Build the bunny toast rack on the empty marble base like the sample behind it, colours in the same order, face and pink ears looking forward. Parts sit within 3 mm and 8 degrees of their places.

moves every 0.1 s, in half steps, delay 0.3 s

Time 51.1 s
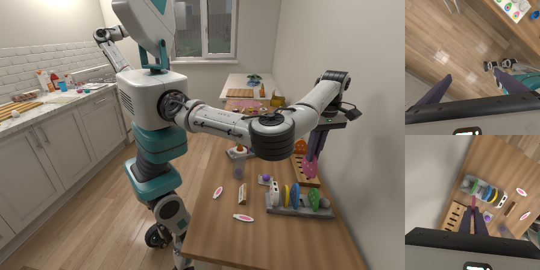C529 R592606379500600500400500500009e532557332 L439557560500600500557500418128e372507529

R498554494500504500500
R500528500
R500508500
hold
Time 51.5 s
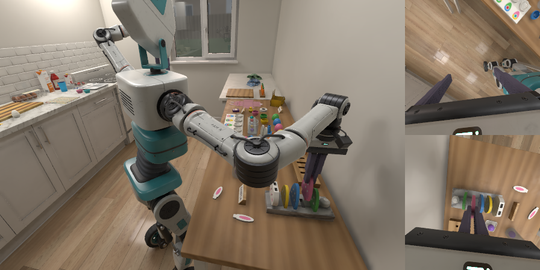C529 R588621370499600500402499519009e527563328 L439557560500600500557500418128e372507529

hold
R501510502
R501520502
R500522500502500499500
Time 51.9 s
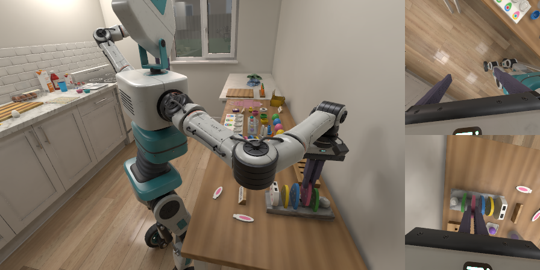C529 R588623370500600500402500519009e527564328 L439557560500600500557500418128e372507529

R500520500
R500518500
R500516500
hold
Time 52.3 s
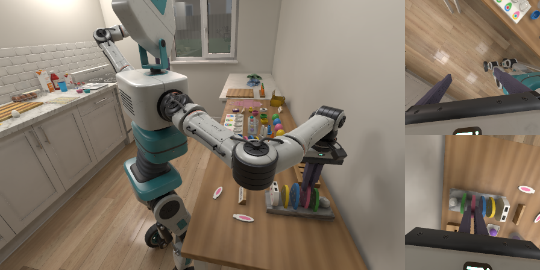C529 R588628370500600500402500519009e526564327 L439557560500600500557500418128e372507529

hold
R500502500500500500511
hold
hold
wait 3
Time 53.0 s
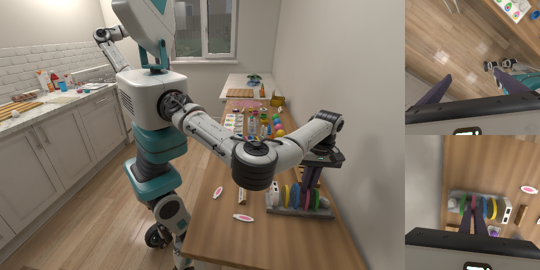C529 R588630370500600500402500519009e526564327 L439557560500600500557500418128e372507529

R500496500
R500478500
R501454502
R501432502
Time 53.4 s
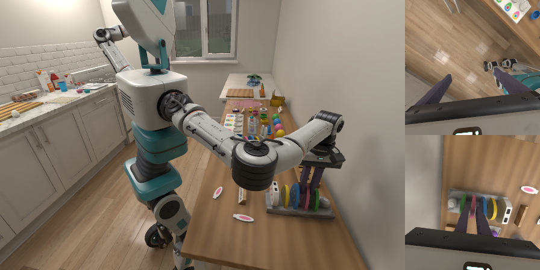C529 R588630370500600500402500519020e526564327 L439557560500600500557500418128e372507529

R500422500
R500432500
R500452500
R500476500
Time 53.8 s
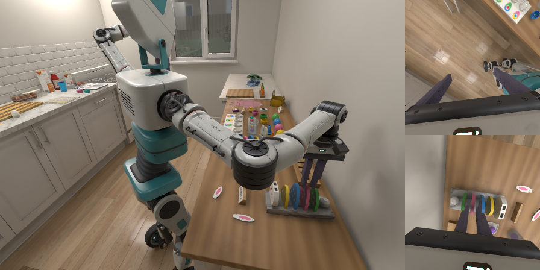C529 R588618370500600501402500519020e527563328 L439557560500600500557500418128e372507529

R500492500
hold
hold
hold
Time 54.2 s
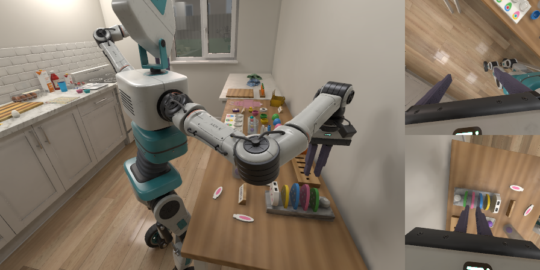C529 R588609370500600500402500519020e528561329 L439557560500600500557500418128e372507529

hold
L498504501499500498500
L494508502496502495500
L493510503495502493500
L492514506494502492500e479534518
L493518503493504490500e476546525
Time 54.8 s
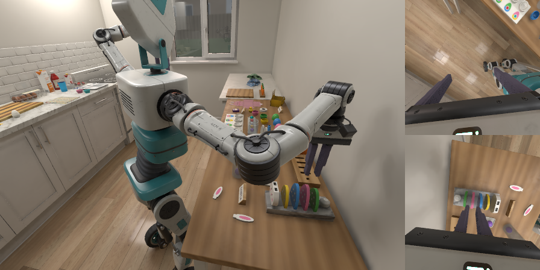C529 R588609370500600500402500519020e528561329 L438558560502600499556498417128e371508530

L494524502491506489500e477552527
L499528503490508487500e479556528
L504532500490512487500e482564534
R500500500 L510534498490514487500e489572540
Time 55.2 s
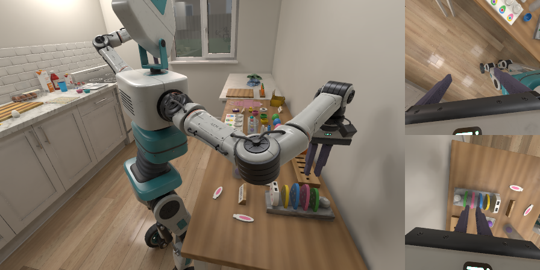C529 R588609370500600500402500519020e528561329 L436562561510599493553489416128e366518534

L519536494489518485500e496578543
L529536492491522484500e506580545
L540536487491524484500e518580547
L550536481491526484500e532578549
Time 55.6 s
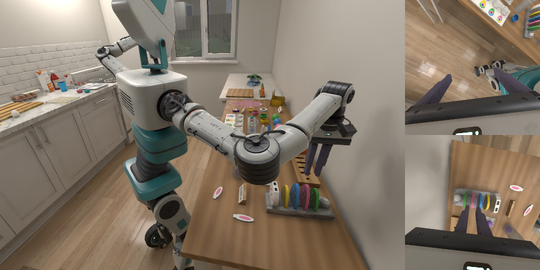C529 R588609370500600500402500519020e528561329 L439570561520597484541476412128e363534543

L558532478494530485500e546574552
L565528474497532488500e559566551
L569524473499530492500e568554547
L568522471498526494500
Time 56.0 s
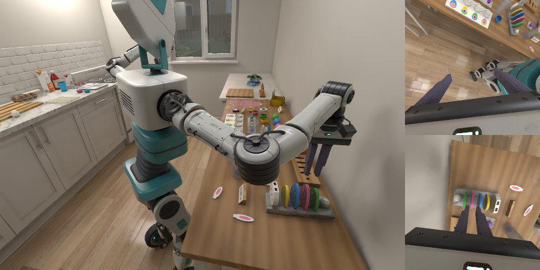C529 R588609370500600500402500519020e528561329 L450577557527592473519467407128e370551554

L564520473500524496500
L561518474504522498500e571518529
Re502502499 L557514476506520504500e544460516
Re502502499 L549512477509518505500e540452513
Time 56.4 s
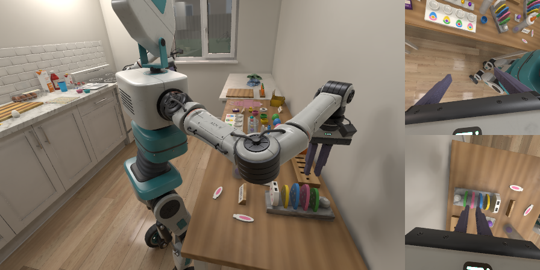C529 R588609370500600500402500519020e528561329 L465582551525591466497466406128e387564564

Re502502499 L548514480510518504500e551462513
L543512484513516505500e550468509
L536508487516514506500e546466506
L529504492518512507500e545460503
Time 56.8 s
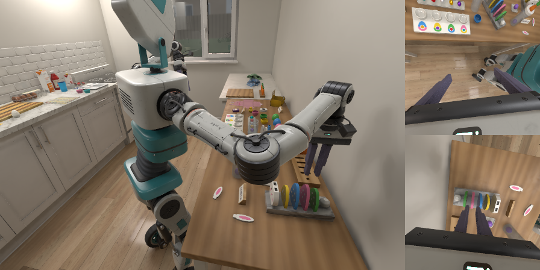C529 R588609370500600500402500519020e528561329 L476585546516594469484472405128e399557568

L524504496518512507500e541460500
L522502500518510506500e533460497
L517502504518506506500e526464495
L512500508516506506500e525464494
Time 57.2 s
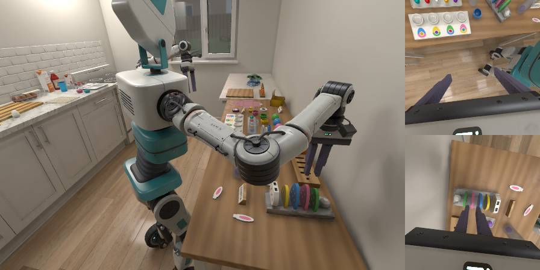C529 R588609370500600500402500519020e528562329 L483587544508598481475483405128e409548568

L510498509515504505500e518464492
L508498509512502503500e514470492
L505498507510502504500e512476493
L503498507510502502500e508482494
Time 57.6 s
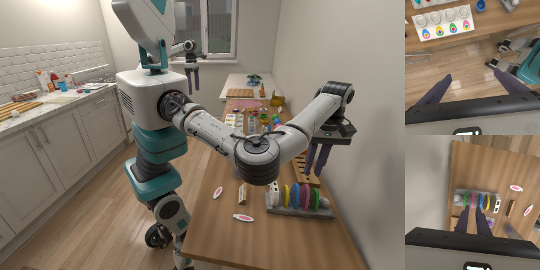C529 R588609370500600500402500519020e528562329 L487587545503600493471494404128e414540567

L502498506507502501500e505486496
hold
hold
hold
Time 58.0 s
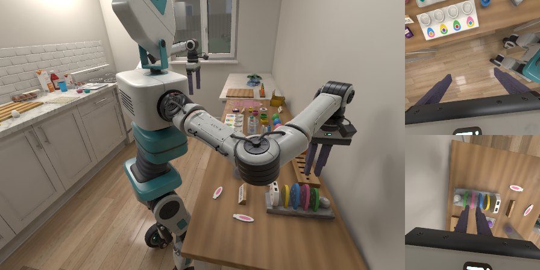C529 R588609370500600500402500519020e528562329 L488586547500600500470500405128e417535566

B500500497
B500500490
B500500481
B500500473
R499500498 B500500465
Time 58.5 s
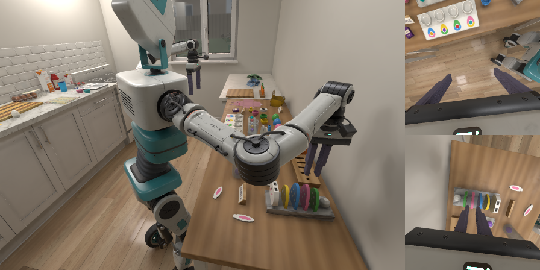C529 R588609369500600500402500520020e527562328 L488586547500600500469500405128e418535566

R499500498 B500500458
R499500498 L502500499 B500500451
R499500498 B500500444
B500500439
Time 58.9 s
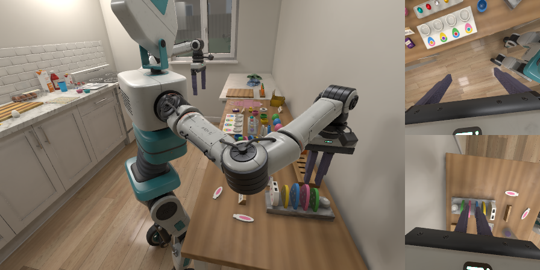C529 R581609356500600500404500529020e515562319 L498586541500600500460500408128e432535568

R499500498 B500500434
B500500429
B500500426
B500500424
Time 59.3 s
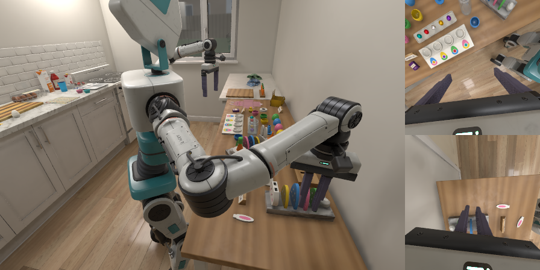C529 R564609331500600500411500546020e492562307 L517587529500600500445500417128e457535567

B500500421
L499500498 B500500420
B500500420
B500500422
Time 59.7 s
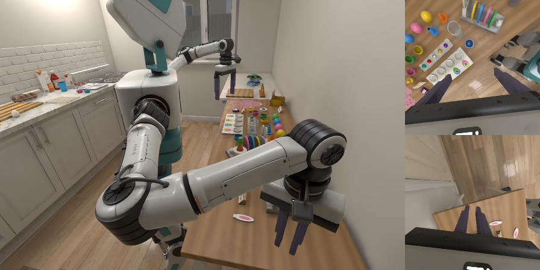C529 R536609305500600500424500565020e460562298 L537587509500600500427500432128e488535559

B500500423
B500500426
B500500429
B500500433
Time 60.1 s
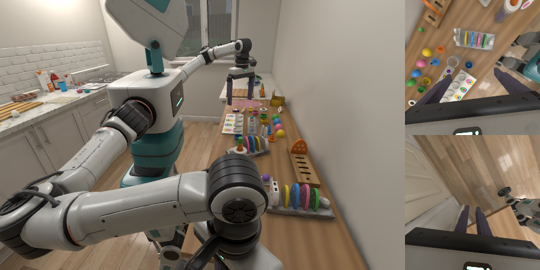C529 R501609285501600500443500582020e425562297 L552587482500600500412500452128e517535543

B500500438
B500500444
B500500450
L501500502 B500500457
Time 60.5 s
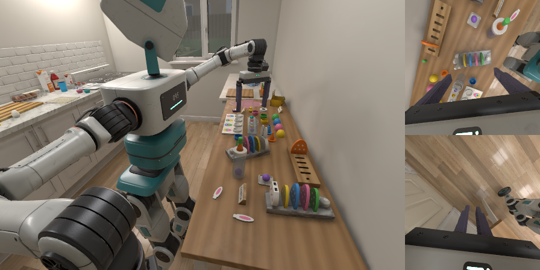C529 R464609275501600500464500593020e397562303 L560587454500600500403500474128e538535524

R502500499 B500500465
B500500473
R503500501 B500500480
L501500502 B500500488
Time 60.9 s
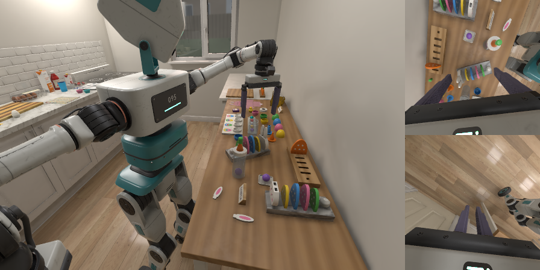C529 R443609273501600500476500597020e379562311 L561587439500600500401500487128e549535510

hold
hold
hold
hold
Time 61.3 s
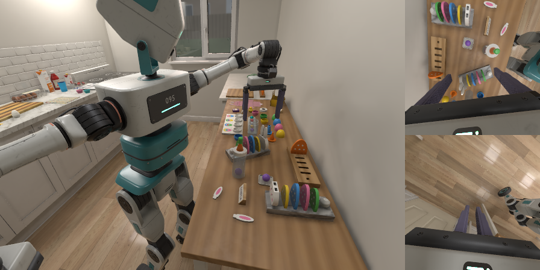C529 R435609273501600500481500598020e374562313 L561587433500600500400500492128e552535506

R518504516500502500524
R539510536500506500500
R559514551500508500500
R570516563500510500500
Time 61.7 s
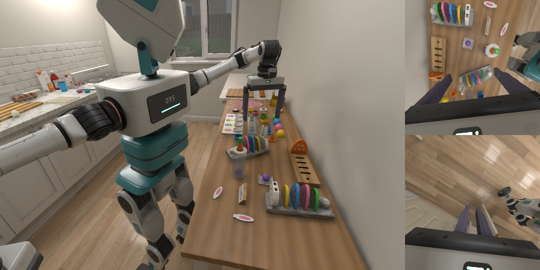C529 R436609274500600500481500598020e375562313 L561586433500600500400500492128e552535506

R576518567500512500500
R576518567502512499500
R577518569502510499500
R577518569501510497500e559462479
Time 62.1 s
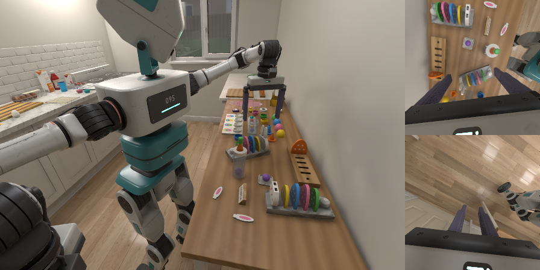C529 R450613286500600499488501599044e381557309 L561586433500600500400500492128e552535506

R577518569501512497500
R576518567499512498500
R576518567502512499500
R578518567501512497500
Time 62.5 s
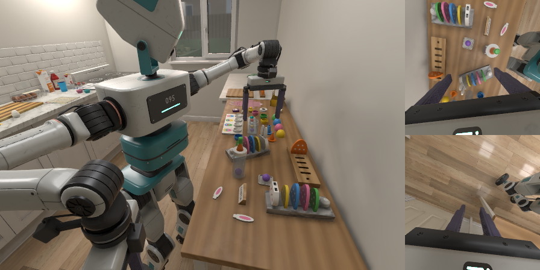C529 R467617301500600500497500600044e394549305 L561586433500600500400500492128e552535506

R578518567501512497500e590468497
R579516569501510497500
R578516567499510498500
R576518567500512500500
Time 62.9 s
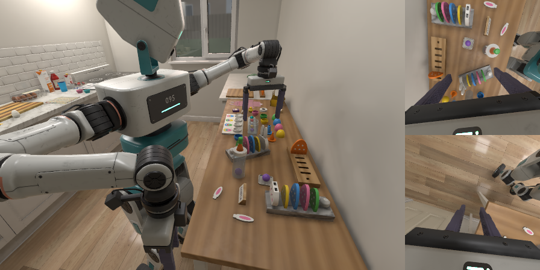C529 R484621317500600500506500600044e414542302 L561587433500600500400500492128e552535506

R576518567502512499500
R579518569501512497500
R578518567499512498500e595496535
R576518567499510498500e592498541
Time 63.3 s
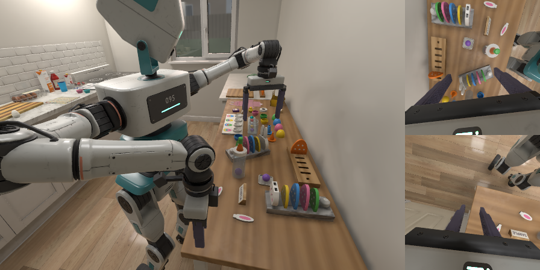C529 R501625332499600500515500599044e437539306 L561587433500600500400500492128e552535506

R575522568501510497500e587508546
R575528564501510497500
R568542558500510500500
R556554550499508498500
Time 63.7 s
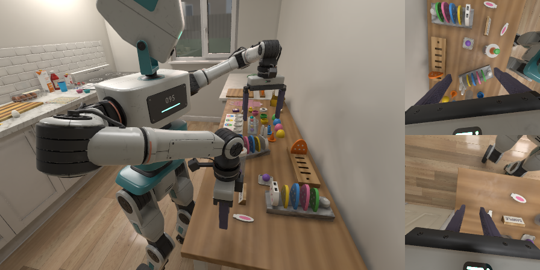C529 R518630348499600500523501597044e458540315 L561586433500600500400500492128e552535506

R531556528501504497500
R509550505
R501530497
R499510498
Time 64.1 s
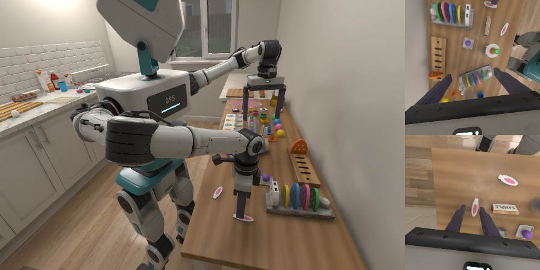C529 R532640360499600500530501596044e472547324 L561587433500600500400500492128e552535506

hold
hold
R499508498
R500518500500502500500
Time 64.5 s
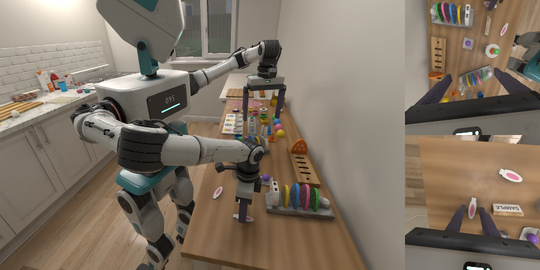C529 R532645360500600500530500595044e472549324 L561586433500600500400500492128e552535506

R500522500
R500518500499500498460
R500510500499500498460
R500502500500500500460
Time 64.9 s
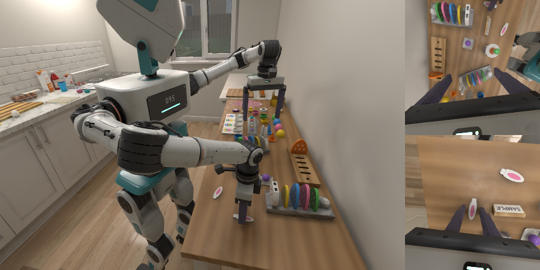C529 R532648360500600500531500595044e473551325 L561587433500600500400500492128e552535506

R500500500500500500462
hold
hold
R499496498 L498500496498498501460
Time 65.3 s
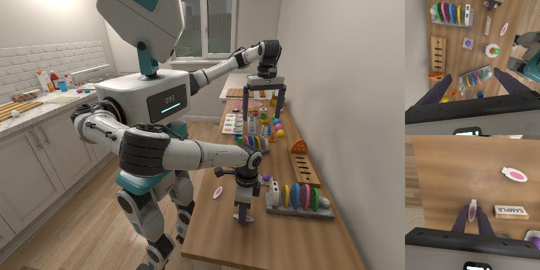C529 R532650360500600500531500595023e473552325 L561587433500600500400500492128e552535506

R501476502502496499500 L488500483494492507460
R499450507505490496500 L476500464489486515460
R495430519511476485500 L463502444484478524500
R492420532516462476500 L454502428478470531500
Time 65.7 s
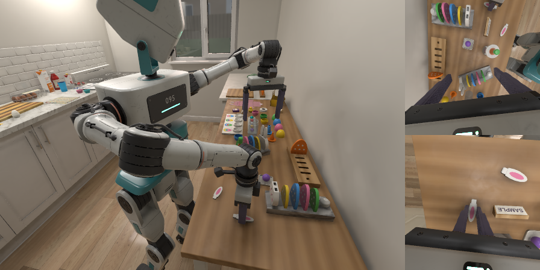C529 R532647360501600500529499596023e472550324 L560587431498600498401498489128e552535506

R491418536518454471500 L451500421478466535460e507508486
R492422538516452467500 L451498421481468536460
R492428538514454466500 L449498422482470538461
R491430536513456464500e436498466 L450498423482470540500
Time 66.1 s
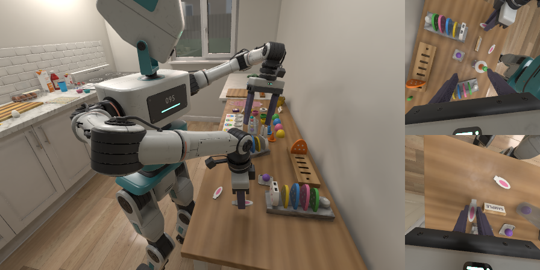C529 R530630366516598513502487599023e461544316 L551587417478596481408473471069e554537502

R491428536510456461500e435500469 L453498424485470541500
R491428536507458460500e439504474 L454496428487474540500
R491430536506460458500 L465496443491480534500
R493432534504464459500 L477496462493486525500
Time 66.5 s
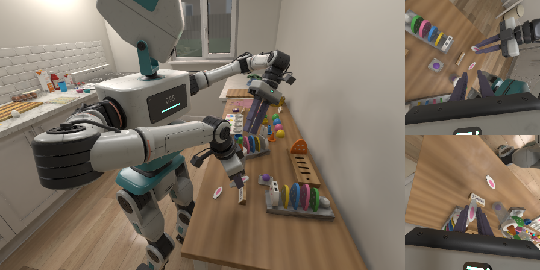C529 R528614374536588530464483592023e446543308 L540586399457582462430444456030e557542498

R492444527502472464500 L487498479497494512500
R493460520500480474500
R498480510501490487500
hold
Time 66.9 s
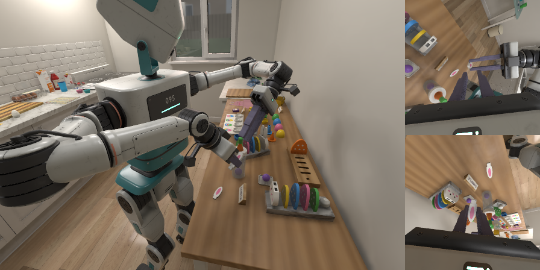C529 R527599382551574544437497578023e435545304 L534585390447571454447429453030e558546495

hold
R500500500
L499502498
L491512493497498499500
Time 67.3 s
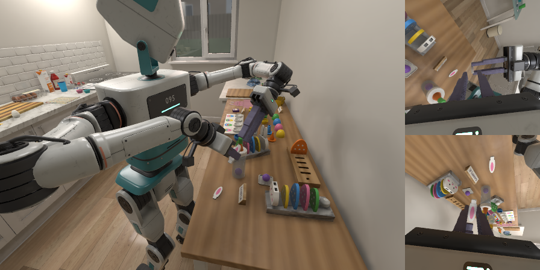C529 R526597383553571547434500575023e433546303 L534586390447571453447429453030e558546495

L484520487
L484518487
L486516488499500498500
L486522487
L482526484
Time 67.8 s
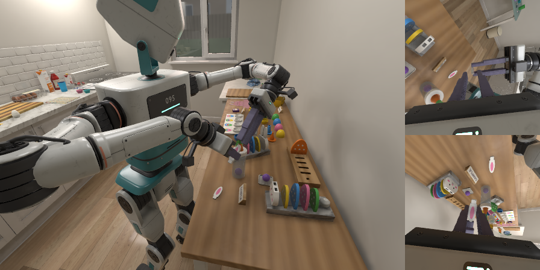C529 R526597383553571547434500575023e433546303 L532588388448571452447429453030e558547494

L486518488e502498488
hold
hold
L500500500500500500470
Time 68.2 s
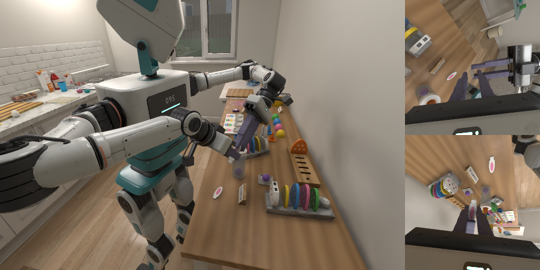C529 R526597383553571547434500575023e433546303 L528593385448571452447429453030e559548492

hold
hold
hold
hold
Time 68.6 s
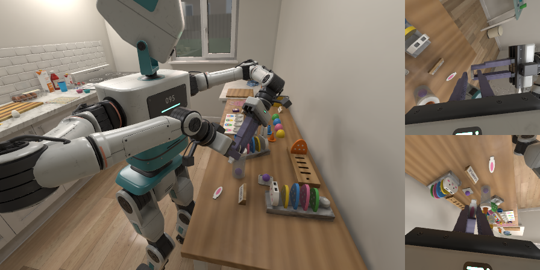C529 R526597383553571547434500575023e433546303 L528594384448571452446430453029e559547492

hold
hold
hold
R500500500500500500521
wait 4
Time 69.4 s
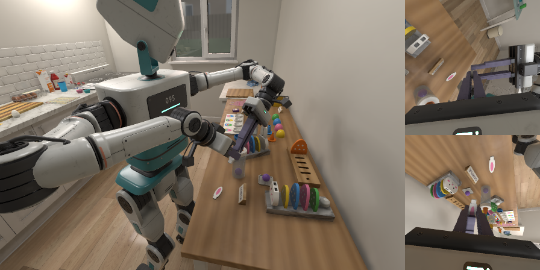C529 R526597383553571547434500575023e433546303 L528594384448571452447429453007e559547492

hold
R493492494498498501500 L510494502501502497500
R480476484 L525484509501506491500
R471488484492498506500 L539486505502514480500
